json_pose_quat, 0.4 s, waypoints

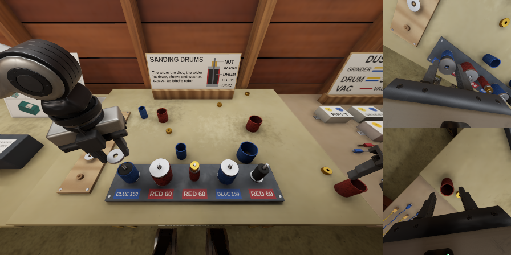R 243 -458 926, 0 0 -100, 45 89 0, 55. L 290 193 977, 1 1 -100, 38 -92 0, 41. Base. Head 0 47. Camera 119 0 1257, 68 0 -73, 0 -100 0
{"right": {"position": [0.243, -0.458, 0.926], "rotation": [0.000, 0.233, 0.973, 0.002], "gripper": 0.055}, "left": {"position": [0.290, 0.193, 0.977], "rotation": [0.003, -0.981, -0.196, -0.004], "gripper": 0.041}, "base": [0.000, 0.000, 0.000], "head": [-0.001, 0.820]}

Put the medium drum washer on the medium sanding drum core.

{"right": {"position": [0.244, -0.458, 0.920], "rotation": [0.001, 0.233, 0.972, 0.000]}, "left": {"position": [0.281, 0.186, 0.962], "rotation": [0.001, -0.981, -0.196, -0.001], "gripper": 0.038}}
